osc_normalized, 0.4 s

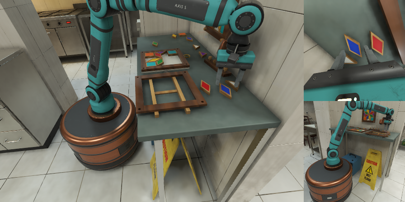R 716 -456 905, 0 0 -100, -92 40 0, 56. Camera 396 -921 1232, 4 78 -63, 99 -10 -6

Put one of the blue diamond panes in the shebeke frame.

[0.002, -0.001, -0.101, 0.000, 0.000, 0.000, -0.02]
